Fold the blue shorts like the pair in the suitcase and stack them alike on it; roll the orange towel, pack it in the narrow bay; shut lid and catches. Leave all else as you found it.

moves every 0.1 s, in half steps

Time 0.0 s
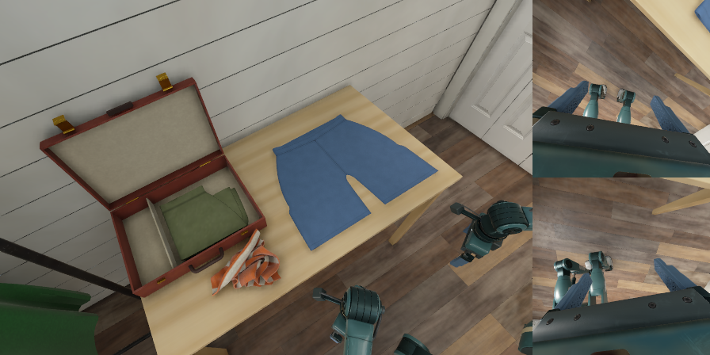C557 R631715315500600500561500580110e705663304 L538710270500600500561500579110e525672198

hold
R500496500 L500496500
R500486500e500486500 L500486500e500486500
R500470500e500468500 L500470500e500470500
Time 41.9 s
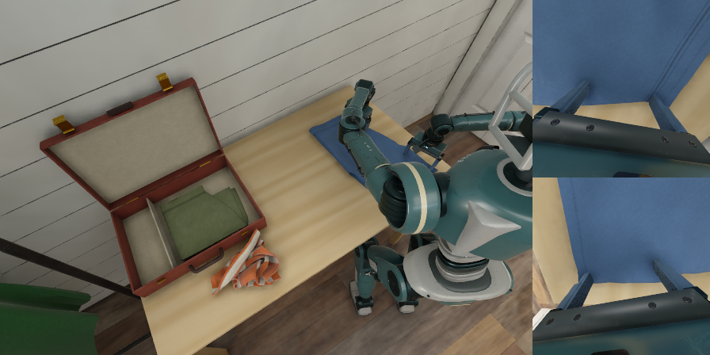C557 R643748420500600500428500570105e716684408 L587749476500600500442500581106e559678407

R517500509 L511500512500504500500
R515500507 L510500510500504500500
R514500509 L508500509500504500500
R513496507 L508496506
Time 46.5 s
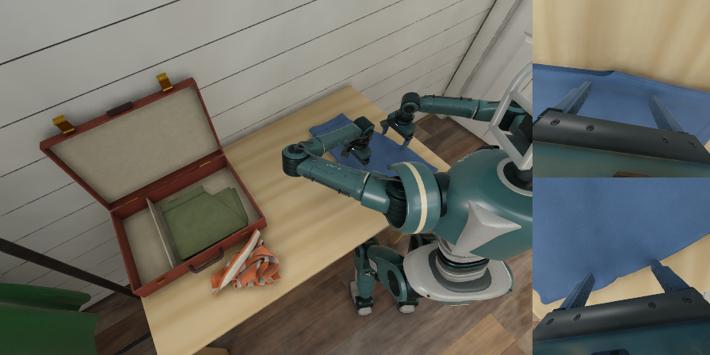C557 R621743444500600500450501587099e689680414 L573743416500600500451500587101e511673376

R499524501 L499526499
R500522500 L499524501
R500522500 L500524500
R500518500 L500522500
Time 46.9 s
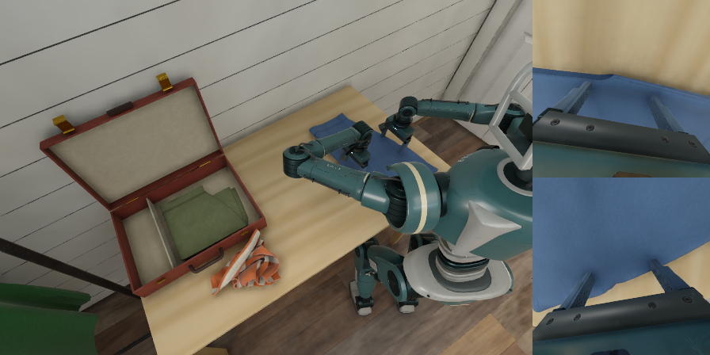C557 R621747444500600500450500587099e688682413 L573748416500600500451500587101e512676376

R500516500 L500518500
R500512500 L500514500
R500510500 L500512500
R500510500 L500512500
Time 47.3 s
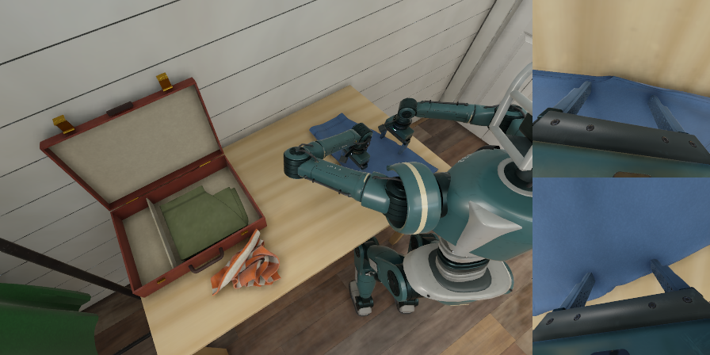C557 R621749444500600500451500587099e687683413 L573750416500600500451500587101e512677376

L500510500
hold
hold
R500508500501500501495 L500510500500498500493
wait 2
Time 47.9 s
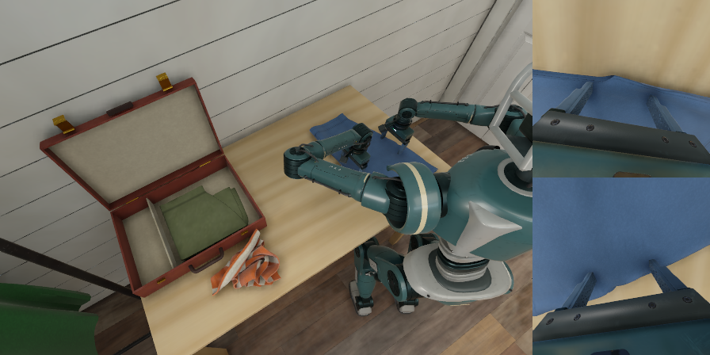C557 R621749444500600500450500587094e688684413 L573750416500600501450499587094e512677376

hold
R500508500500500500495 L499510499499500501495
hold
hold
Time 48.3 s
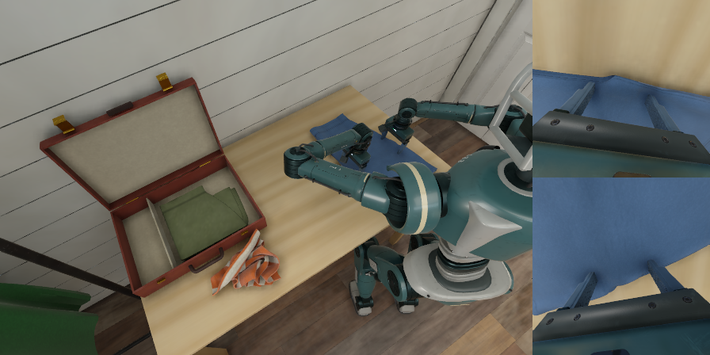C557 R621749444500600500450500587089e687684413 L573750416500600500450500587090e512677376

hold
R500508500501500499494 L499510499500500500494
hold
hold
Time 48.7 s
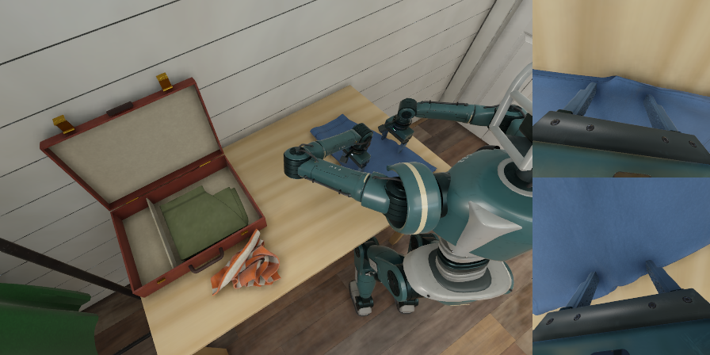C557 R621749444500600500450500587084e687683413 L573750416500600501450499587084e512677376

hold
R501508501501500501494 L497510500499500501494
hold
R500508503500500500500
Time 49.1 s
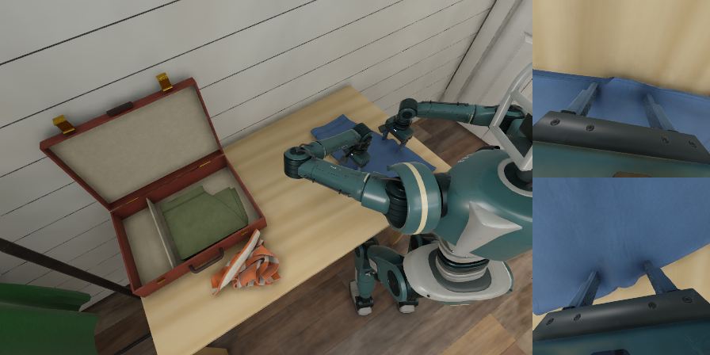C557 R621749444500600500450500587078e688684413 L573750416500600500450500587078e512677376

hold
R501508501500500500494 L499510499500500500494
hold
hold
hold
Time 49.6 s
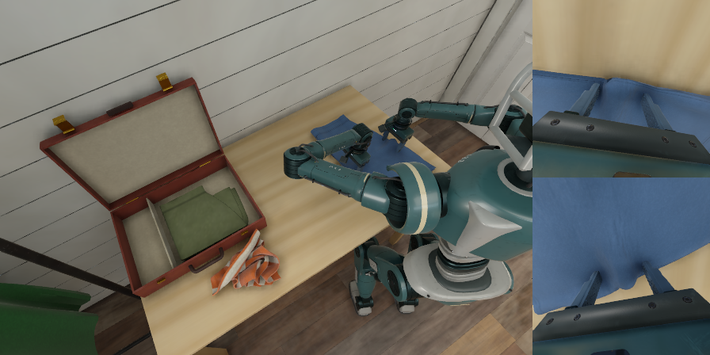C557 R621749444500600500450500587073e687684413 L573750416500600501450499587073e512677376

R501508501500500500495 L497510500497500500494
hold
L499510499
hold
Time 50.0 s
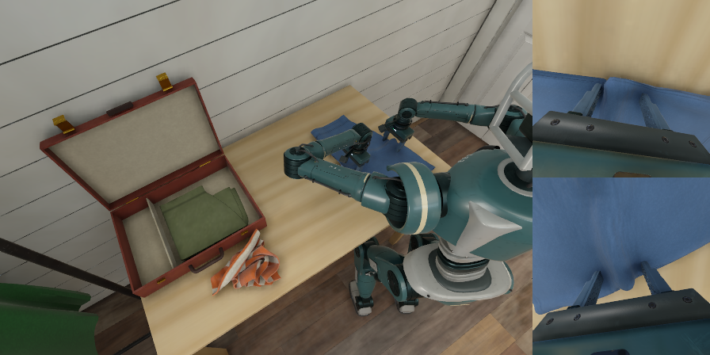C557 R621749444500600499450500587068e688684413 L573750417500600500451500587067e512677376

hold
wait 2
R501508501501500499493 L499510499499500501494
hold
hold
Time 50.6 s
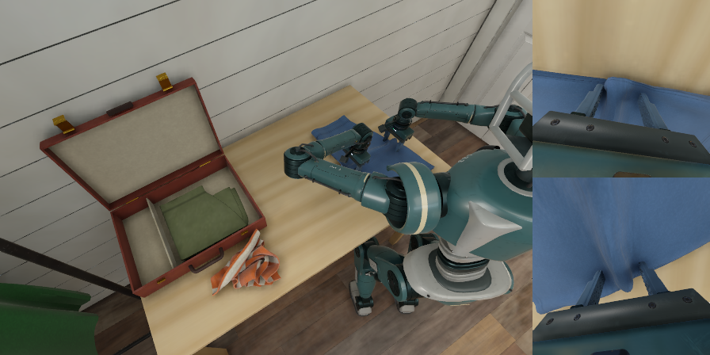C557 R621749444500600500450500587061e687684413 L573750417500600500451500587062e512677376

hold
R501508501500500500494 L499510499499500499493
hold
hold
L499510499499498501500
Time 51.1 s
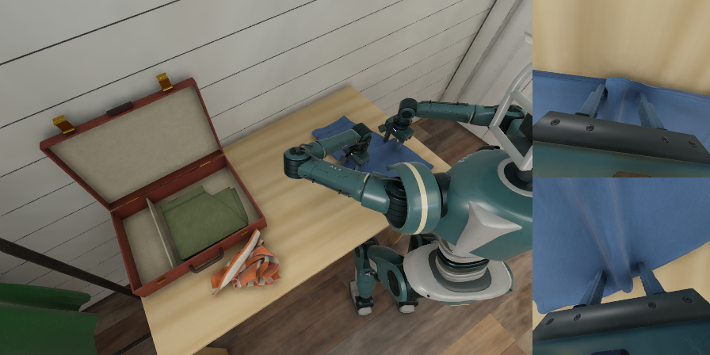C557 R621749444500600500450500587056e688684413 L573750417501600501451500587055e512677376

R501508501500500500493 L499510499499498501494
hold
hold
hold
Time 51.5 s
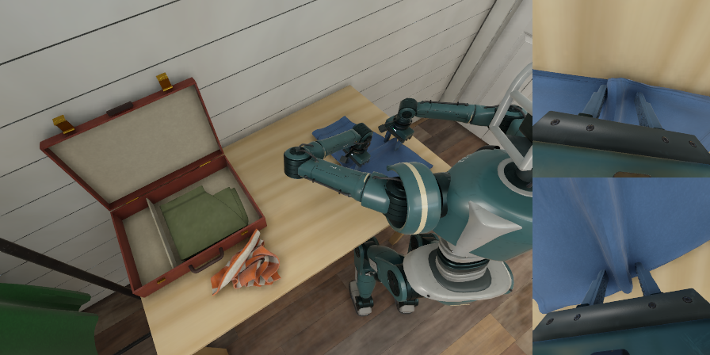C557 R621749444500600500450500587049e688684413 L573750417500600501450499587050e512677376

R501508501501500499494 L499510499497500500493
hold
hold
hold
R501508501500500500494 L499510496500500500494
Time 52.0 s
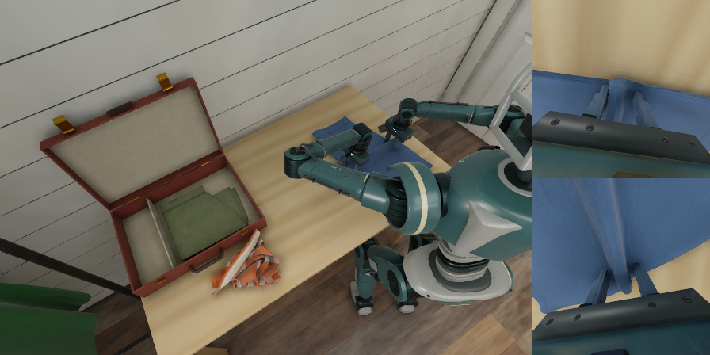C557 R621749444500600500450500587043e687684413 L573750417500600500450500587043e512677376

hold
hold
L499510499
R501508501500500500493 L499510499497500500493
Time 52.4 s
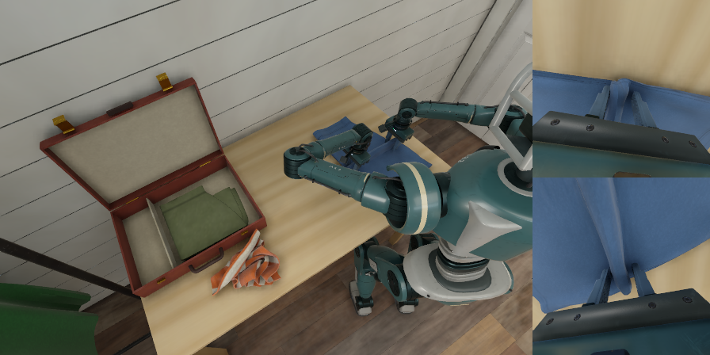C557 R621749444500600500450500587038e688684413 L573750417500600501450499587038e512677376

hold
hold
hold
R501510501500500500494 L497510497499500501493
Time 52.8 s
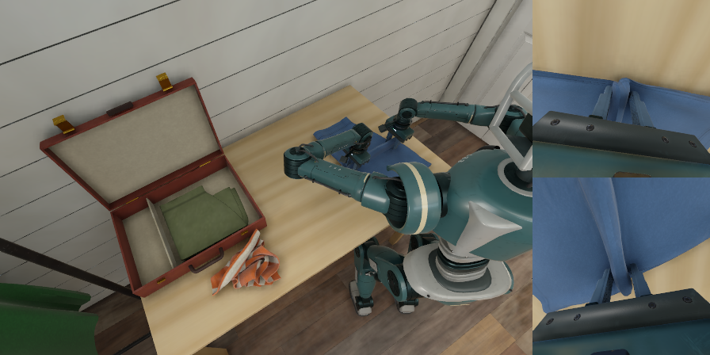C557 R621749444499600500450500587027e688684413 L573750417500600501450500587028e512677376

hold
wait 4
R499502501 L499502501500500500500
hold
hold
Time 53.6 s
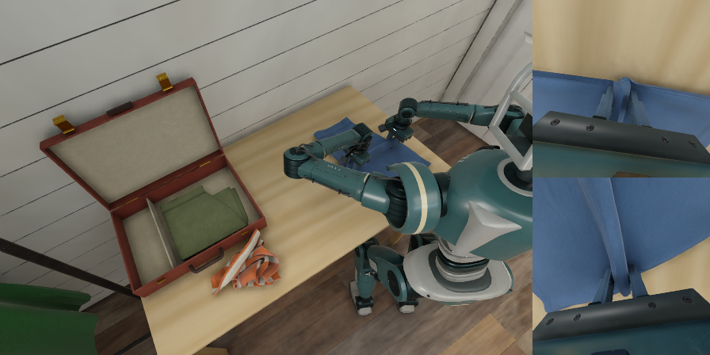C557 R620749444499600500450500587026e688684413 L573749417500600501450499587025e512677376

hold
hold
R500504500500500500492 L500504500500500500492
R500504500500500500490 L500504500500500500490
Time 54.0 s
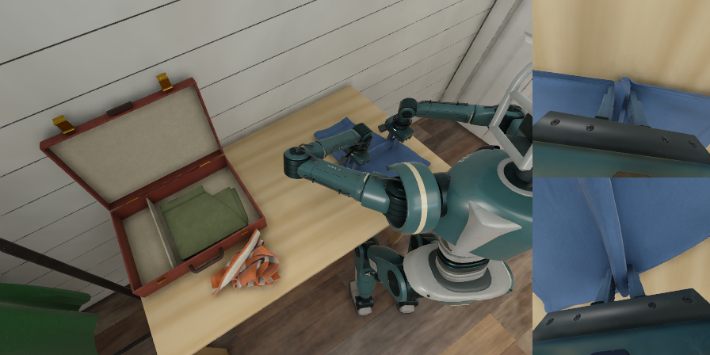C557 R620749444499600500450500587017e688684413 L573749417500600501450499587017e512677376

R501506501500500500490 L499506501500500500490
L497508500499500501492
R503506500500500500496
hold
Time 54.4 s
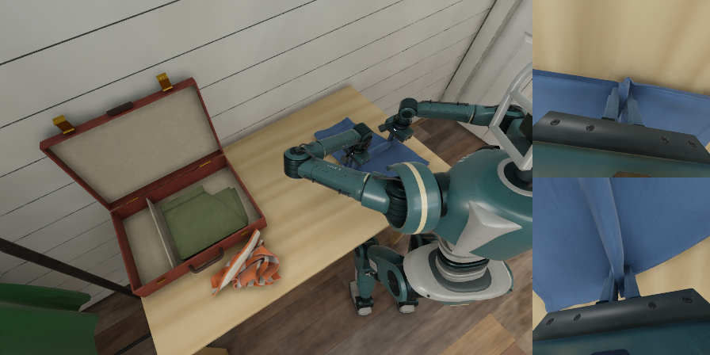C557 R620749444499600500450499587011e688684413 L573749417500600501450499587010e512677376

hold
hold
R503508500499500499496 L497508500499500499497
hold
L497508497499500501500
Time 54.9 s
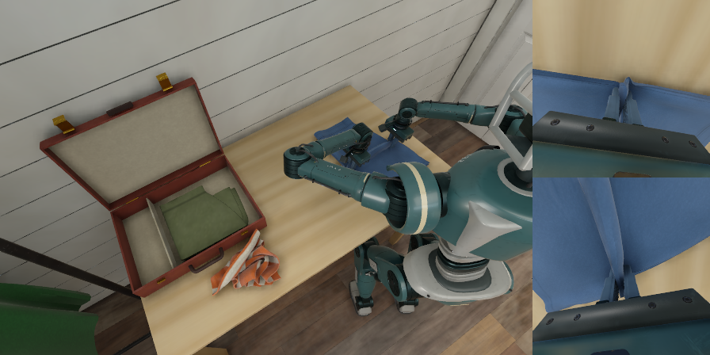C557 R620749444498600500450499587010e688684413 L573749417501600501450499587008e512677376

hold
hold
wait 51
R503502500 L499504499
R503498500 L499498499
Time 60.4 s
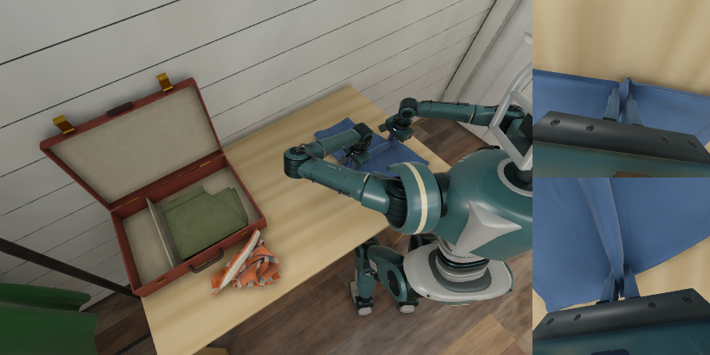C557 R620748444499600500450499587010e688684413 L573749417500600501450499587008e512677376

R503492500 L499492499
R503486500 L500486500
R501480501 L500480500
R501478501 L500478500
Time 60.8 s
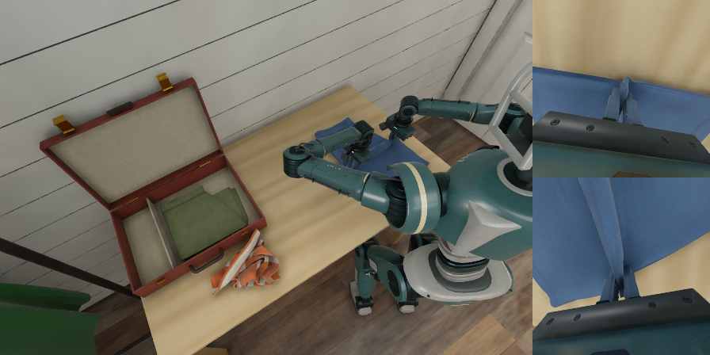C557 R620745444499600500450500587010e688682413 L573746417500600501450499587008e512676376

R500474500 L500474500
R500470500 L501468501
R500466500 L500464500
R500462500500500500495 L500462500
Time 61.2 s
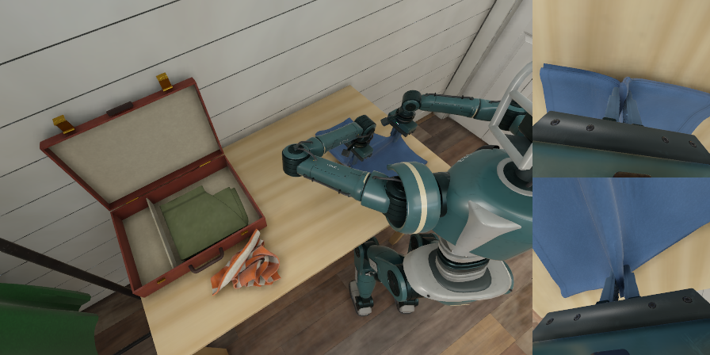C557 R620739444499600500450500587010e689680414 L573739417500600501450499587008e511673376

R500458500 L500460500
R499456499 L500456500
R500452497 L500452500
R501448499 L501450499
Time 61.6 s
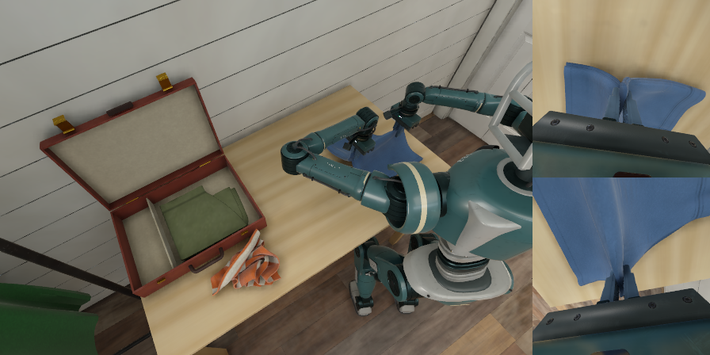C557 R620729444499600500450500587009e690676415 L573729417500600501450499587008e510670376

R500444500 L501446499
R499448499e501468504 L500448500
R499466499 L500466500
L500488500
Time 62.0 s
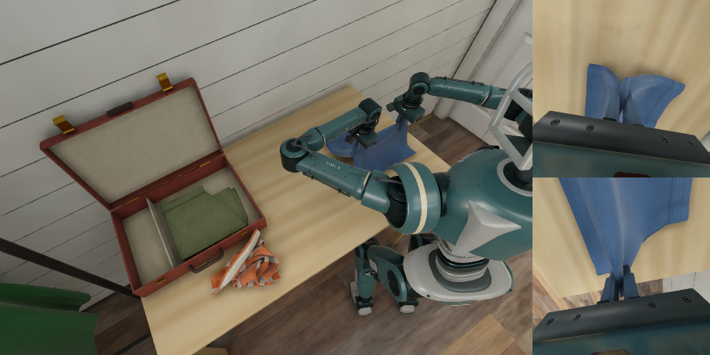C557 R620720444499600500450500587009e690670415 L573721417500600501450499587008e510667376

R501500501
hold
R500500500
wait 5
R500496500 L500496500e500492500
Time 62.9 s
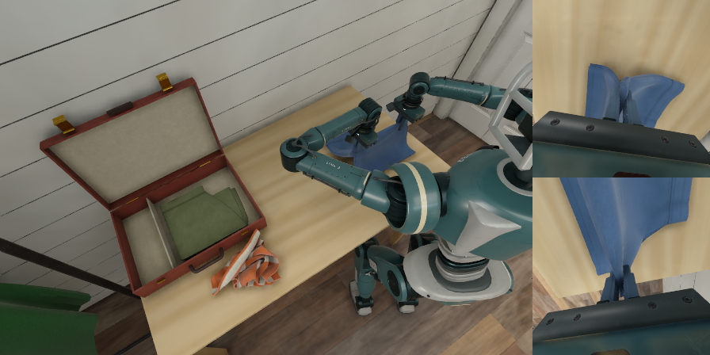C557 R620720444499600500450500587009e690670415 L573721417500600501450499587008e510667376

R500484500e500484500 L500484500e499478499
R500468500e500470500 L500468500e499464499
R500456500e500458500 L500456500e499456499
R500448500e500450500 L500448500e499452499
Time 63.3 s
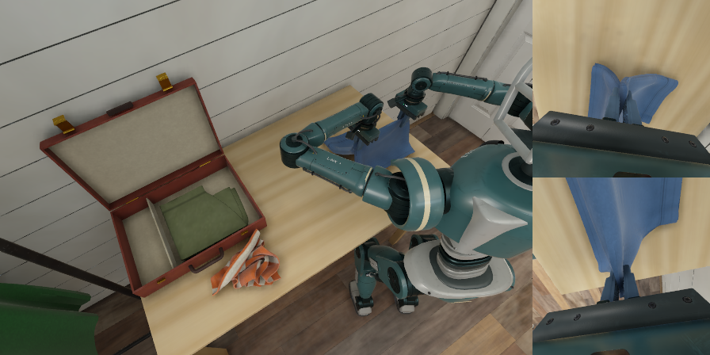C557 R620714444499600500450500587009e690664415 L573715417500600501450499587008e510660376

R500450500e500452500 L500450500e500452500
R500462500e500458500 L500462500e500458500
R500480500 L500478500e500474500
hold
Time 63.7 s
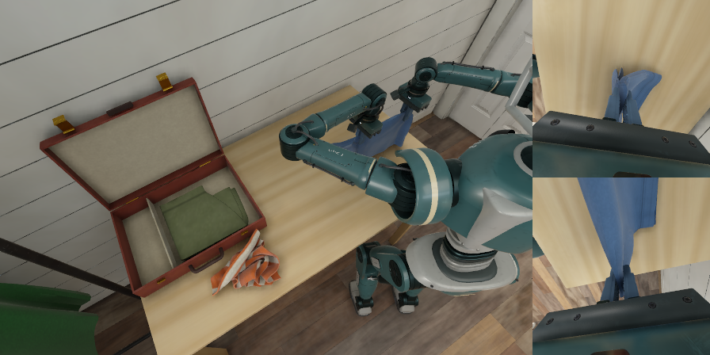C557 R620706444499600500450500587009e690656415 L573707417500600501450499587008e510652376

R500498500
R500494500 L501496499
R500492500 L501492499
R501492499e500492500 L500492500e499492499
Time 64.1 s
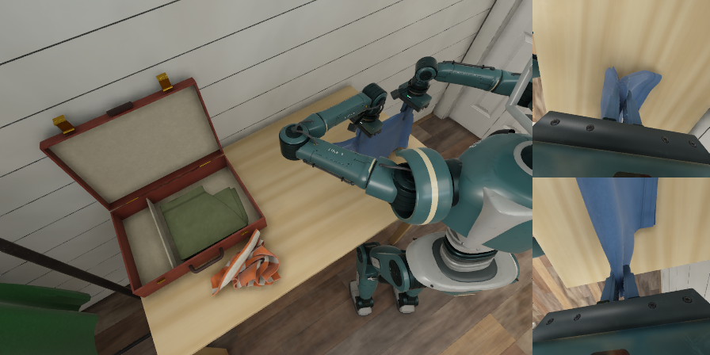C557 R620706444499600500450500587009e690655415 L573706417500600501450499587008e510652376

R500490500 L499490501e499488499
R500490500 L500490500e500488500
R500492500 L501492499e500494500
R500490500 L500490500e500492500
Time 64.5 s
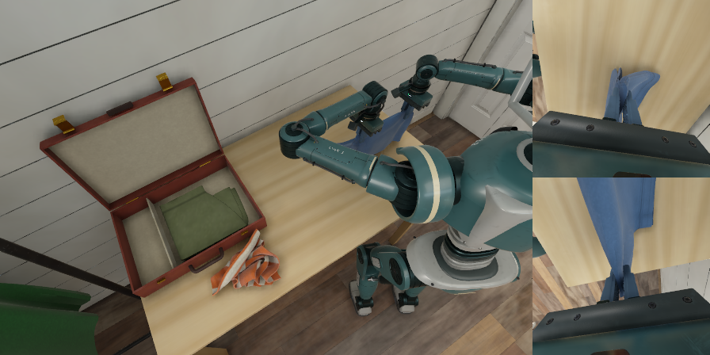C557 R620704444499600500450500587009e690653415 L573704417500600501450499587008e510650376

R500490500 L500490500e500490500
R500490500 L500490500e500490500
R500490500 L500490500e500492500
R500492500 L500492500e500494500
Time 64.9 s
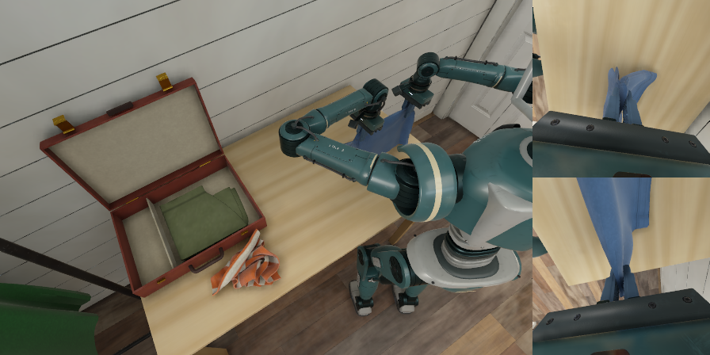C557 R620702444499600500450500587009e690651415 L573702417500600501450499587008e510648376

R500492500 L500492500e500494500
L500494500e500494500
R500496500 Le500496500
L500498500
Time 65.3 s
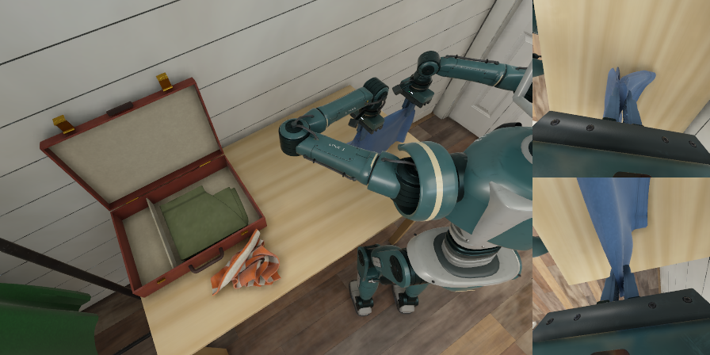C557 R620701444499600500450500587009e690650415 L573702417500600501450499587008e510647376

hold
hold
hold
hold
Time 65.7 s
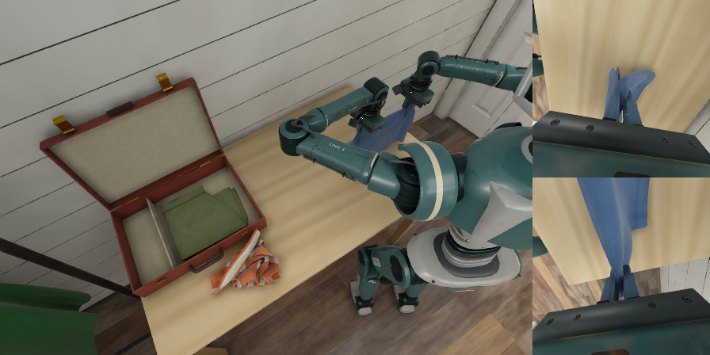C557 R620701444499600500450500587009e690650415 L573701417500600501450499587008e510647376

hold
R499476504504500501500 L499476501503500500500
R497454508506500503500 L497454506504500501500
R496442510507502504500 L494442508506500503500
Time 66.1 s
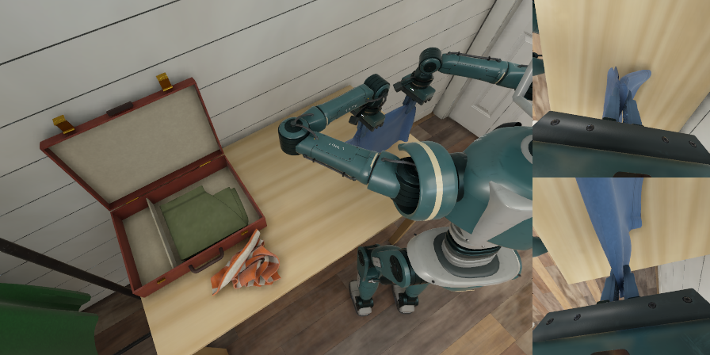C557 R620696445498600502450498587009e690648416 L573697418499600503450497587008e510645376

R496446510507502504500 L494444508507500504500
R496446510508500503500 L494444508507500504500
R496444510508500503500 L496444507507500504500
R494444508507500504500 L496444510506500503500
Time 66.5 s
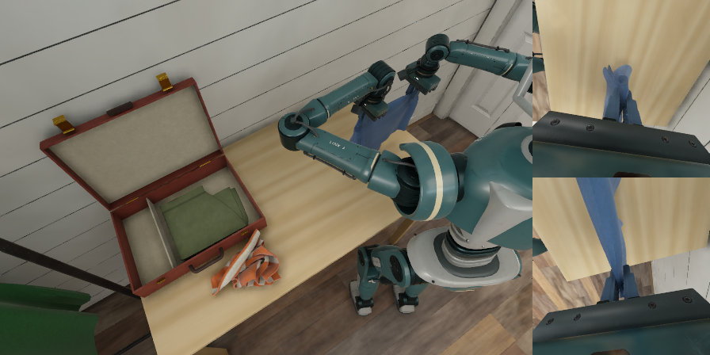C557 R619685447496600507451491587009e690643416 L572685420497600508450492586008e510641376

R494446508507500504500 L496444510506500503500
R494446511507500502500 L496444510507500504500
R494444511507500502500 L494444508507500504500e507468504
R494444508507500504500e496466499 L494444508507500504500
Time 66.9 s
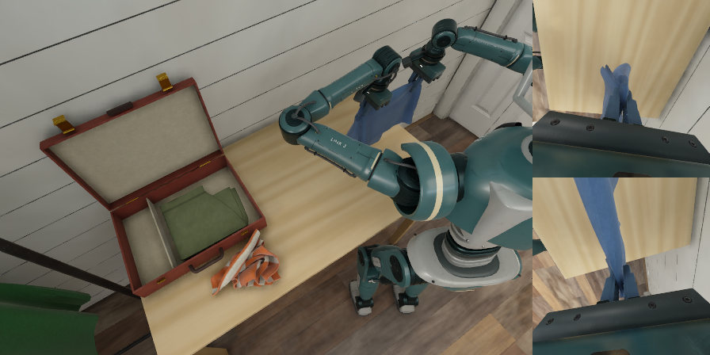C557 R618673449494599512451486586009e689637416 L571674422494599512451486586008e511635377

R496448507507500504500e500468497 L496448507506500503500
R498468507 L499468504503500503500
hold
R500500500
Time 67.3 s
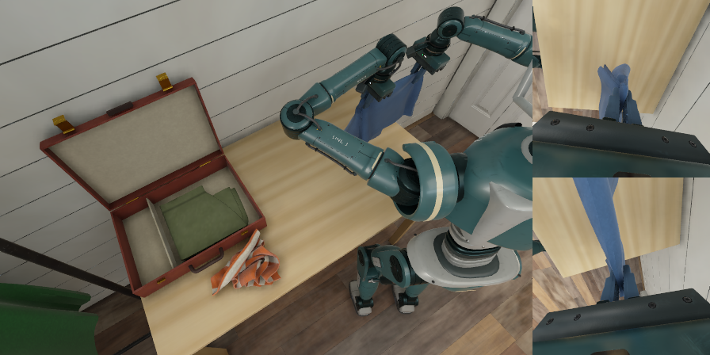C557 R617666450492599515451483585009e689633415 L570667423492599515451483586008e512632378

hold
hold
hold
L500498500
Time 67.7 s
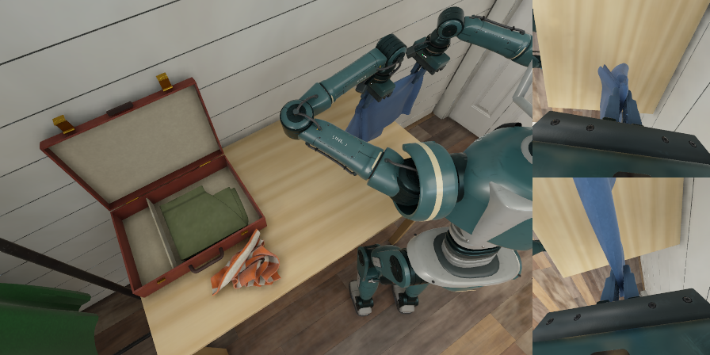C557 R617666450492599515451483585009e689633415 L570667423492599515451483586008e512632378

R501498501
hold
hold
hold
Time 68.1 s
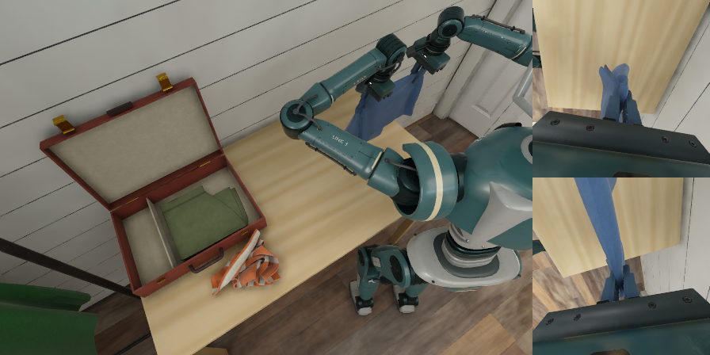C557 R617666450492599515451483585009e689633415 L570667423492599515451483586008e512632378

hold
hold
hold
hold
